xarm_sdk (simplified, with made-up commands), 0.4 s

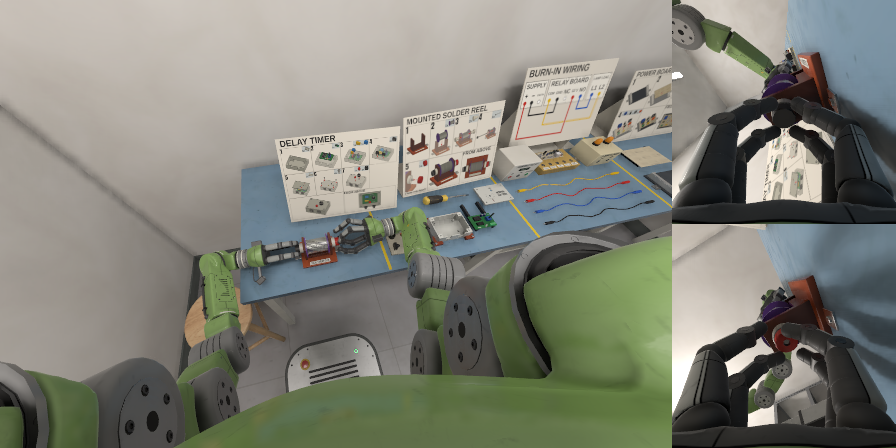R 450 -105 63, 0 99 -14, -42 -13 -90, 15, tips 19 -26 146, 18 5 141, -18 23 147, -18 -6 141. L 450 45 60, 0 -100 0, 43 0 -90, 13, tips 19 14 145, 18 -15 145, -18 -11 144, -18 14 145. Base. Head -13 57. Camera 102 -15 726, 52 -12 -84, -22 -98 0
right.set_servo_cartesian([450.0, -105.2, 62.7, -99.0, 24.8, -3.8])
right.set_gripper_position(98)
right.move_thumb(18.9, -25.5, 146.3)
right.move_index(18.4, 5.0, 141.2)
right.move_middle(-18.4, 23.0, 147.0)
right.move_ring(-18.4, -6.3, 140.5)
left.set_servo_cartesian([450.4, 44.5, 59.6, -89.9, 25.3, 179.9])
left.set_gripper_position(88)
left.move_thumb(19.3, 14.4, 145.0)
left.move_index(18.4, -14.6, 145.4)
left.move_middle(-18.4, -10.7, 144.4)
left.move_ring(-18.4, 14.3, 145.0)
base.move(0.0, 0.0, 0.0)
head.move(-12.5, 57.3)

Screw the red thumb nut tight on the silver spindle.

right.set_servo_cartesian([448.3, -106.4, 69.6, -98.5, -17.1, 2.6])
right.set_gripper_position(290)
right.move_thumb(18.9, -29.0, 146.1)
right.move_index(18.4, 29.7, 146.8)
right.move_middle(-18.4, 29.2, 146.2)
right.move_ring(-18.4, -28.9, 146.4)
left.set_servo_cartesian([449.6, 45.5, 66.3, -90.0, -17.2, 179.9])
left.set_gripper_position(300)
left.move_thumb(17.9, 33.4, 146.3)
left.move_index(18.4, -27.9, 146.5)
left.move_middle(-18.4, -27.4, 146.3)
left.move_ring(-18.4, 26.5, 146.7)
base.move(-0.2, -0.1, 0.0)
